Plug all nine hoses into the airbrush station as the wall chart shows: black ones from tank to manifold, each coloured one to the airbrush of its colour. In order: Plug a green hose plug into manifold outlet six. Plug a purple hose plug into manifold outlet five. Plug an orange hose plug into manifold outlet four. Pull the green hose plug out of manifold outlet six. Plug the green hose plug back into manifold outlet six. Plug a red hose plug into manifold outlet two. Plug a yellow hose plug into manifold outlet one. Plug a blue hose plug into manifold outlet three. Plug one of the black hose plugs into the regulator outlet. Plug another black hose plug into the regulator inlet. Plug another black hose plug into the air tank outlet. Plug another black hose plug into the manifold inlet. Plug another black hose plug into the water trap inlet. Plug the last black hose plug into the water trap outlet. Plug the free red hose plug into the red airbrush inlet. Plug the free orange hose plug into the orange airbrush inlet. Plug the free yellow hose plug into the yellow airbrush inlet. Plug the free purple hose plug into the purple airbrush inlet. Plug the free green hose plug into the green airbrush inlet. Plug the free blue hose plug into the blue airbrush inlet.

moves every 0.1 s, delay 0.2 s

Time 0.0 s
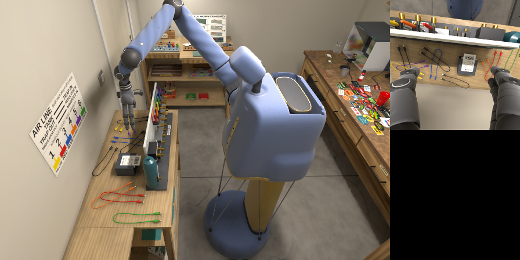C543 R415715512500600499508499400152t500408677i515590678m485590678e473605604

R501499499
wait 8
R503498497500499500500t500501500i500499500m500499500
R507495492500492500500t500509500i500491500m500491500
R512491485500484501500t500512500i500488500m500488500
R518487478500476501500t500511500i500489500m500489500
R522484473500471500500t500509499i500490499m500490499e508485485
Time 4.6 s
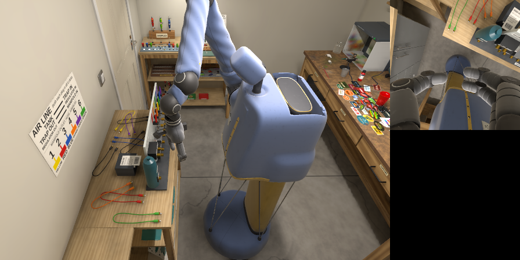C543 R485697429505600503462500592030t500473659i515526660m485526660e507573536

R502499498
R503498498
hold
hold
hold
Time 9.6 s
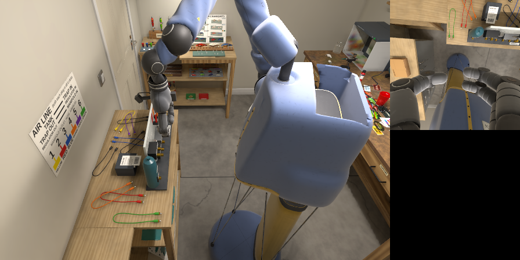C543 R477652420506600500496500600030t500473659i515526660m485526660e535528513

hold
hold
hold
R499510499
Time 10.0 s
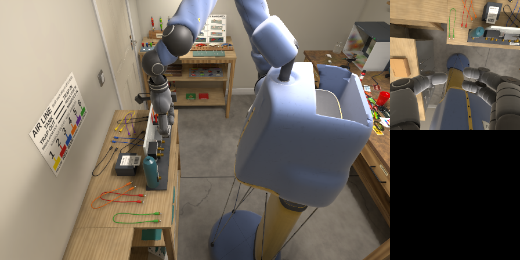C543 R478652419506600501496500600030t500473659i515526660m485526660e535528512

R497523498
R495538497
R492549496
R491558496e465521486
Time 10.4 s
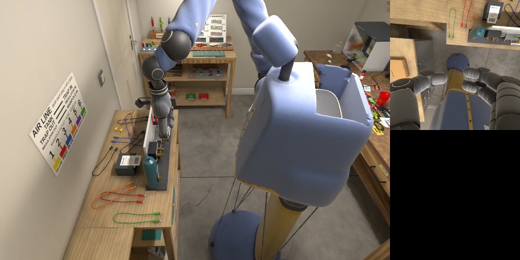C543 R477658419506600501496500600030t500473659i515526660m485526660e532530512

R491561496e464523484
R492562497500499501500e463526484
R492562496e461530484
R491562497e462532483
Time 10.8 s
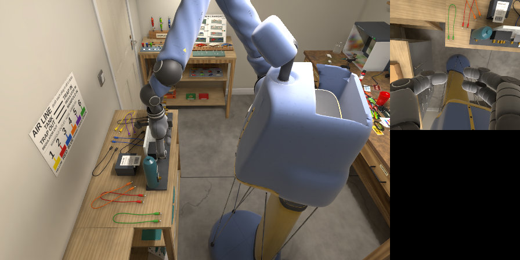C543 R472683418507600501496499600030t500473659i515526660m485526660e518538506

R491562497e463533482
R491563498e464535482
R490561498e465537482
R492555497499499501500e464540491
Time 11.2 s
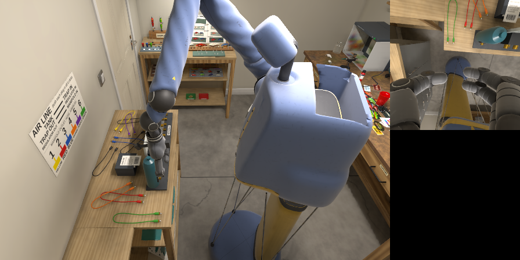C543 R468710417507600501495499600030t500473659i515526660m485526660e502551497

R493548497e463544501
R494545499e468541499
R494544499e473539495
R494543498e471544501
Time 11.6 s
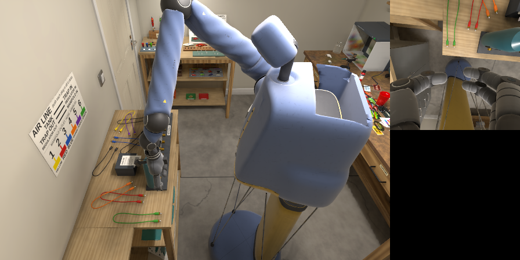C543 R464733416507600501494500600030t500473659i515526660m485526660e487568492

R494544498e472546502
R493544498e477541496
R493543498e477546500
R494547498500499501500e475553503
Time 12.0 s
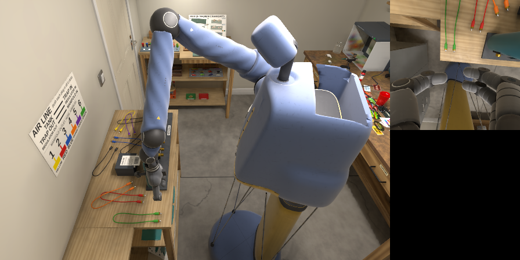C543 R461752415507600500494500600030t500473659i515526660m485526660e476586491

R493553498
R493552498e481552498
R495545498e481558509
R497533500e484553517
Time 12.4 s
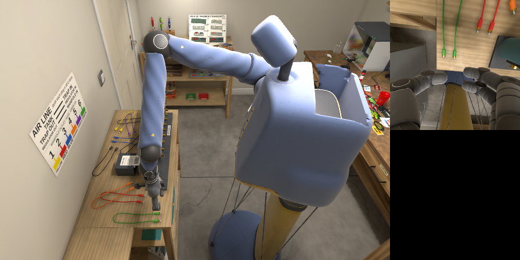C543 R458770414507600501493500600030t500473659i515526660m485526660e466606490

R499524501e489542516
R501513500e493529513
Re497514506
R501500500
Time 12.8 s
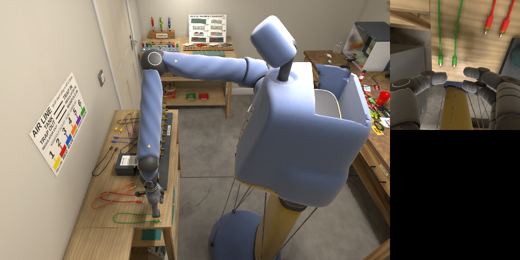C543 R456787414507600500493500600030t500473659i515526660m485526660e460627494

hold
hold
hold
hold
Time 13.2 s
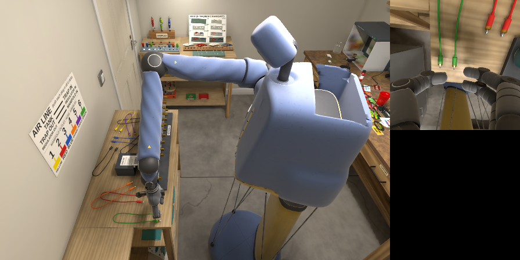C543 R456788414506600500493500600030t500473659i515526660m485526660e459630495

R501498501
hold
hold
R500501500t500501500i500499500m500499500
R496508499t500505500i500495500m500495500e497516505
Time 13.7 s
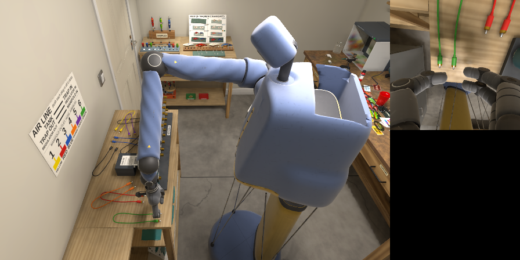C543 R456788414506600500493500600030t500473659i515526660m485526660e459630496

R492515498500501500500t500501500i500499500m500499500e494534511
R489521498500502500500t500504498i500497499m500497499e494543511
R490523498500502500500t500502500i500498500m500498500e496544509
R493522498t500504498i500496498m500496498e497542510
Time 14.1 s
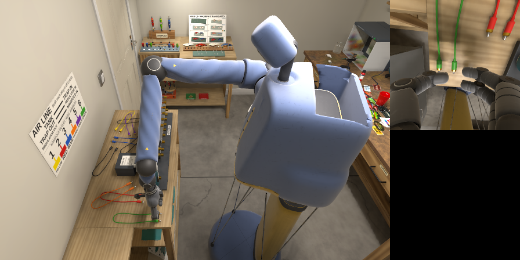C543 R454791414506600500494500600024t500476659i515523660m485523660e458636498

R496518498t500510495i500491496m500491496
R499513499t500501500i500499500m500499500
R502511499t500505498i500496499m500496499e500527508
R501507501t500494505i500504503m500504503e500526511
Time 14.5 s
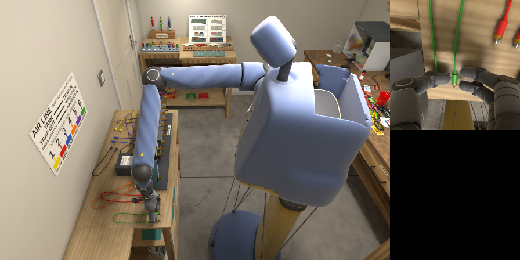C543 R450801413507600500496500600012t500482655i515517657m485517657e456652501

R501507502t500494505
Rt500492506
Rt500493506
Rt500493505
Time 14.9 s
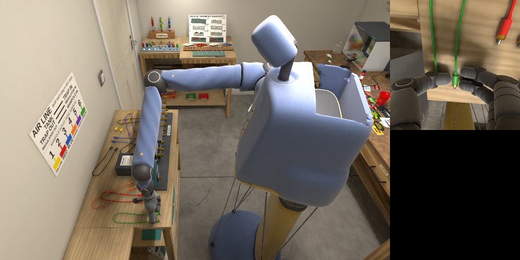C543 R450802413506600498495502600015t500481656i515519659m485519659e456658505

R501505499t500493505
R500502499t500493505
R500498499t500493505
R500498504503502500500t500495504
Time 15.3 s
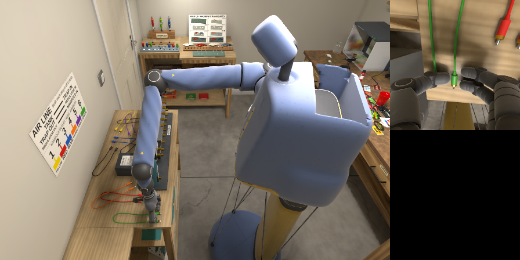C543 R450801414506600498495503600020t500478658i515520660m485520660e456658506

R501499510502503500500t500497503
R502500516502503500500
R503499517501503500500t500501500
R502499511501502500500t500503499
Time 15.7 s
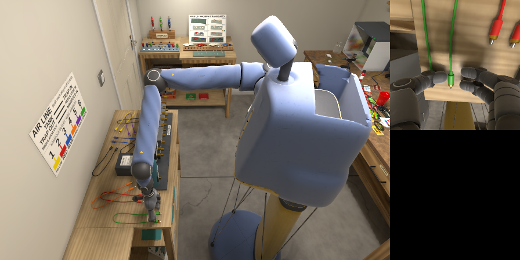C543 R449801416506600499498501600025t500473662i515520660m485520660e456657507

R501499503t500504497
R501501497t500504497
R501503494
R501505495
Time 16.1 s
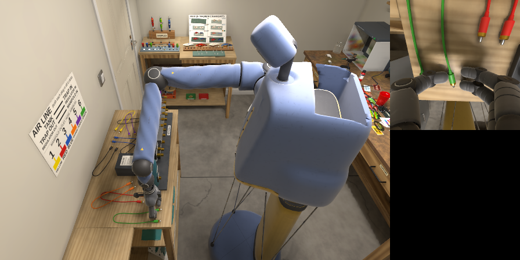C543 R450801420506600499500501600022t500476661i515520660m485520660e456657511

R501505498t500501499
hold
hold
hold
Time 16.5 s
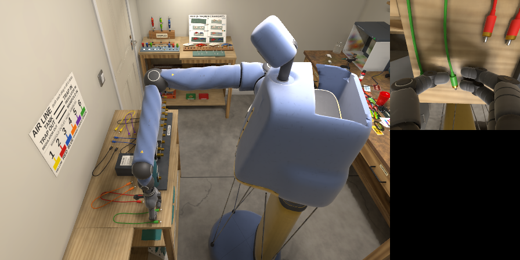C543 R450803419506600500500500600020t500478659i515520659m485520660e456659509

hold
hold
Ri500501502
hold
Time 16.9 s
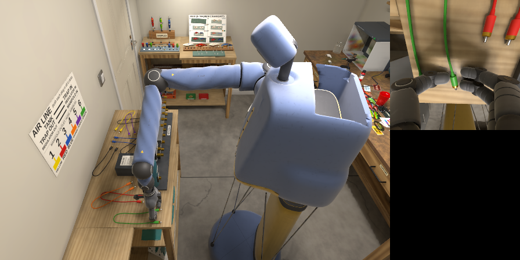C543 R450803419506600500500500600020t500478658i515520659m485520660e456659509

hold
Rt500505500i500496501m500495500
hold
Ri500496501m500495500
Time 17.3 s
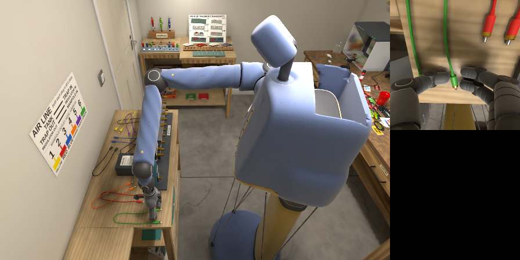C543 R450803419506600500500500600019t500478658i515520659m485520660e456659509

Rt500504500i500496501m500495500
Rt500498500i500496501m500498500
Rt500498500i500496501m500501500
Ri500496501m500501500
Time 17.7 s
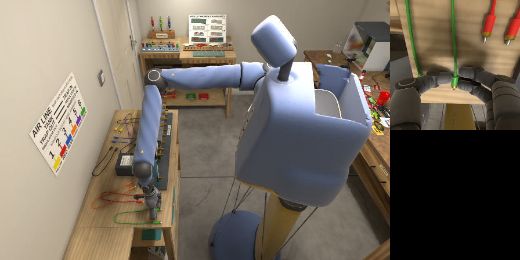C543 R450803419506600500500500600009t500483659i515515660m485515660e456659509

Ri500496501
Ri500496501
Ri500495501
Rt500508496i500496497m500494497
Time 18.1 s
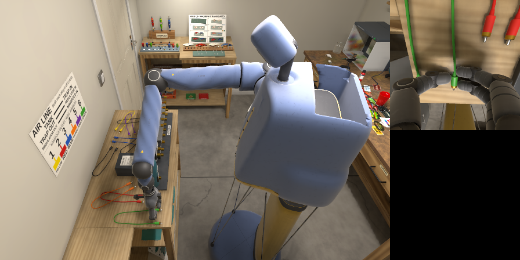C543 R450803419506600500500500600010t500481659i515511660m485516660e456659509

Rt500515492i500491494m500488494
Rt500519489i500488492m500484492
hold
R501499499i500487493
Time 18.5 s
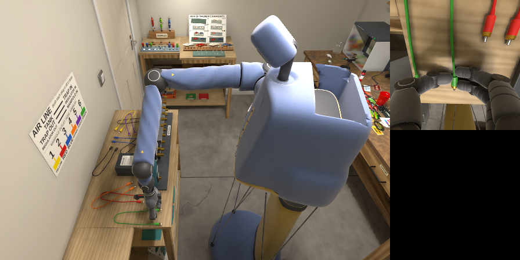C543 R450803419506600500500500600004t500484657i515509659m485514659e456659509

R501497499t500516491
R501493500m500485492
R501490500t500517490i500486492
R501487500
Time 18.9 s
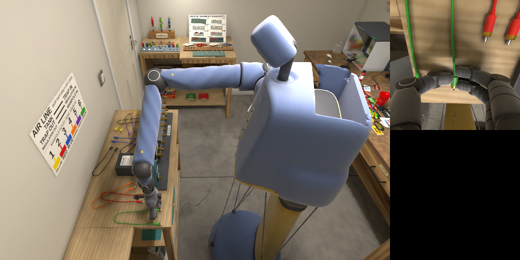C543 R450802419506600500500500600003t500485657i515509659m485513660e456659509

R501485499
R500484499
R501490499
hold
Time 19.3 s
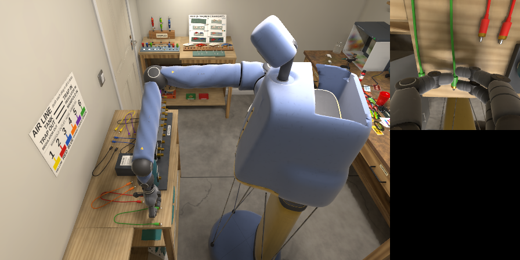C543 R450797419506600500500500600003t500486657i515509659m485513660e456655510

hold
hold
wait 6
R501506500
R501514500
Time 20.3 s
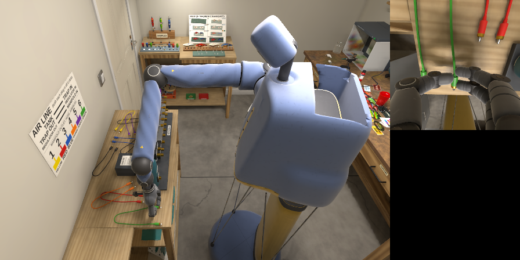C543 R450796419506600500500500600003t500486657i515509659m485513660e456654510

R501516499
R501512499
R500506499
hold
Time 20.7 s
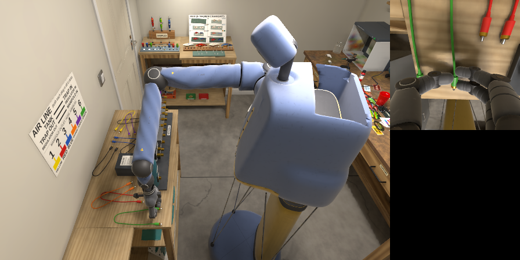C543 R450800419507600500500500600003t500486657i515509659m485513660e456657510

hold
hold
R501499500
hold
Rt500512493i500491494m500489494
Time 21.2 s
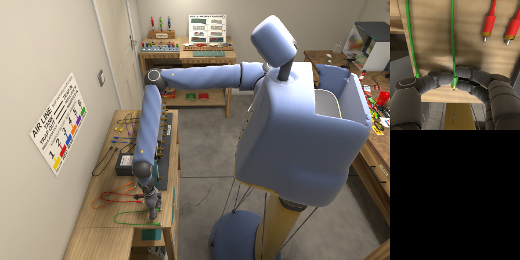C543 R450802419506600500500500600003t500486657i515509659m485513660e456659509

Rt500501499i500502499m500500498
Rt500492502i500511500m500507500
Rt500490502i500513500m500509500
Rt500490502i500512500m500509500
Rt500496500i500506501m500504501
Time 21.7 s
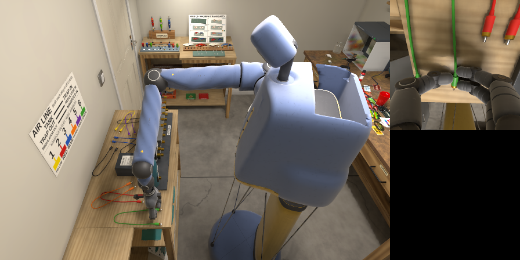C543 R450802419506600500500500600007t500484658i515513660m485515659e456659509

Ri500501500
hold
Ri500499500
hold
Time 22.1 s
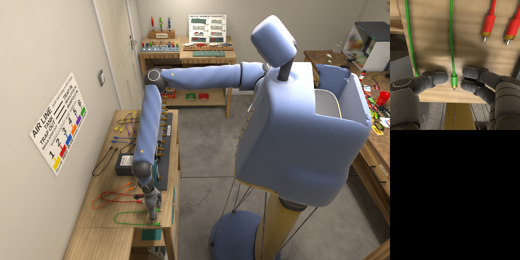C543 R450802419506600500500500600025t500476659i515523660m485523660e456659509

hold
hold
hold
hold
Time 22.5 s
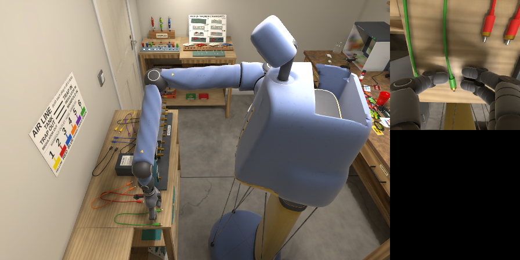C543 R450802419506600500500500600024t500476659i515522660m485522660e456659509

hold
hold
hold
hold
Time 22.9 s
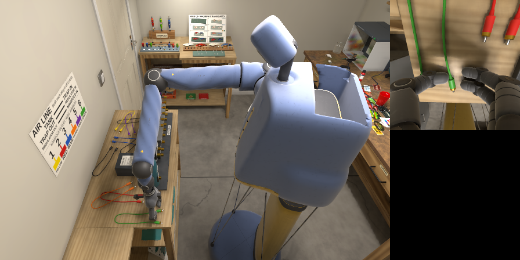C543 R450802419506600500500500600024t500476659i515522660m485522660e456659509

hold
hold
R501491499
R503481499
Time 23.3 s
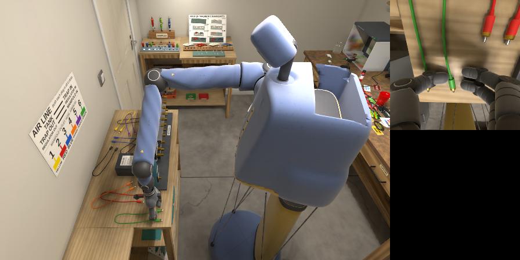C543 R450802419506600500500500600024t500476659i515522660m485522660e456659509

R507471499
R512467499500501500500
R516474499
R516485499
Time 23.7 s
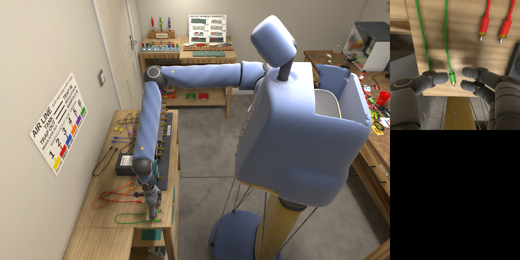C543 R451796419506600500500500600024t500476659i515522660m485522660e456654511

R511498499
R505507499
R502507499
hold
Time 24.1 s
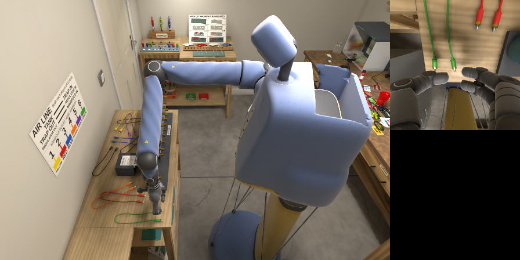C543 R457789419506600499501500600024t500476659i515522660m485522660e456650513

hold
hold
R495507498501493500500t500501499i500499500m500498499
R490515497501486500500t500505498i500496499m500496498e499501484
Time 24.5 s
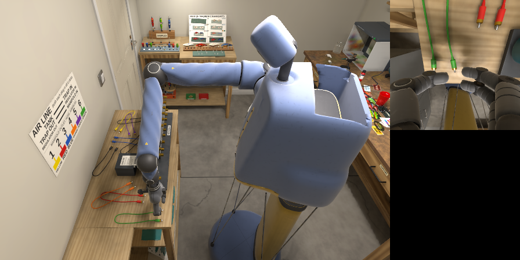C543 R457791419506600500501500600024t500476659i515522660m485522660e456651512

R488519496500484500500t500502499i500499499m500498499e500504483
R490517496500487501500t500505498i500496498m500495498e499515492
R495514497500492501500t500499501i500500501m500501501
R499511500e500523504
